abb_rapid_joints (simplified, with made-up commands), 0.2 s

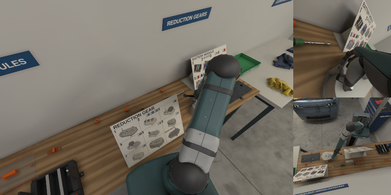R joints 41 49 107 -13 0, 506 -371 74, 2 -1 -100, 75 -66 2, 3, tips 16 33 106, 21 59 108, 7 43 71. Torso joints 765. Base. Head -17 50. Camera 14 150 853, 62 -19 -76, -29 -96 0
MoveAbsJ [41.2,48.5,106.6,-13.5,0.2], v10, fine, tool0;
g_MoveTo 3.1;
Set_thumb [16.0,33.0,106.1];
Set_index [21.0,58.9,108.0];
Set_middle [6.5,43.4,70.7];
Set_torso [764.9];
Set_base [0.0,0.0,0.0];
Set_head [-17.1,49.9];

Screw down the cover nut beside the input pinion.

g_MoveTo 0.6;
Set_thumb [8.0,34.6,106.1];
Set_index [27.7,55.4,108.0];
Set_middle [6.5,43.4,69.9];
